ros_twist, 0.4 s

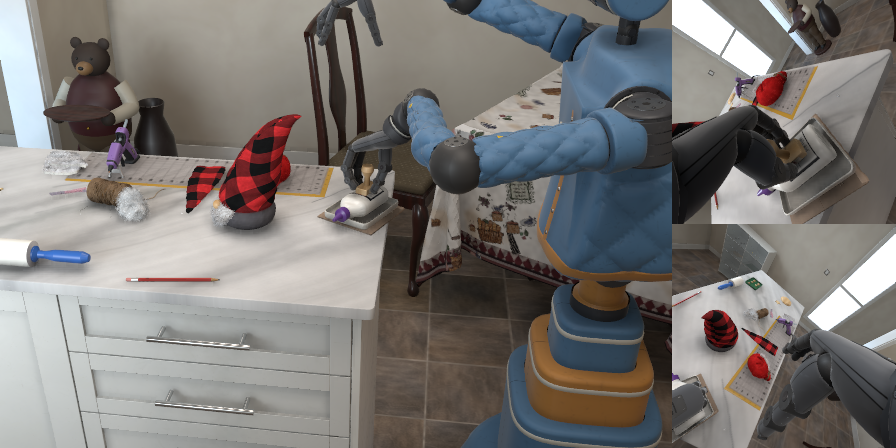R 590 -92 1272, 0 0 -100, 100 0 0, 96, tips 17 -13 122, 29 106 124, 6 107 125, -18 107 121. L 538 21 989, 11 19 -98, -89 45 -1, 24, tips 17 -26 124, 25 -67 125, 6 -66 125, -14 -61 121. Camera 414 1531 1715, 11 -87 -48, -99 -13 1

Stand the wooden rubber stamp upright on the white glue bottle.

right_twist: {linear: {x: 0.000, y: 0.000, z: 0.000}, angular: {x: 0.00, y: 0.00, z: 0.00}}
right_gripper: {position: 0.096}
right_thumb: {thumb_x: 0.000, thumb_y: 0.000, thumb_z: 0.000}
right_index: {index_x: 0.000, index_y: 0.000, index_z: 0.000}
right_middle: {middle_x: 0.000, middle_y: 0.000, middle_z: 0.000}
right_ring: {ring_x: 0.000, ring_y: 0.000, ring_z: 0.000}
left_twist: {linear: {x: 0.000, y: 0.000, z: -0.001}, angular: {x: 0.00, y: 0.00, z: 0.00}}
left_gripper: {position: 0.030}
left_thumb: {thumb_x: -0.002, thumb_y: 0.020, thumb_z: 0.002}
left_index: {index_x: 0.000, index_y: -0.016, index_z: 0.002}
left_middle: {middle_x: 0.000, middle_y: -0.016, middle_z: 0.002}
left_ring: {ring_x: 0.001, ring_y: -0.011, ring_z: 0.000}
